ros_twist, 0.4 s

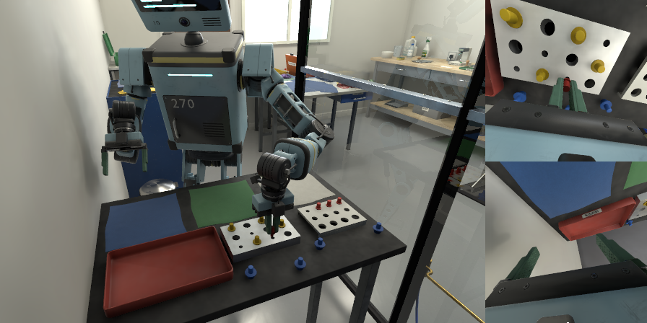R 433 -141 199, 63 22 -75, -34 94 -1, 110. L 492 342 65, 0 1 -100, -50 87 1, 12. Base. Camera 1164 374 629, -88 -15 -45, -17 99 -2

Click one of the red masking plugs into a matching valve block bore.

right_twist: {linear: {x: 0.000, y: 0.000, z: 0.000}, angular: {x: 0.00, y: 0.00, z: 0.00}}
right_gripper: {position: 0.110}
left_twist: {linear: {x: 0.001, y: 0.007, z: -0.016}, angular: {x: -0.02, y: 0.02, z: 0.02}}
left_gripper: {position: 0.008}
cmd_vel: {linear: {x: 0.000, y: 0.000}, angular: {z: 0.000}}
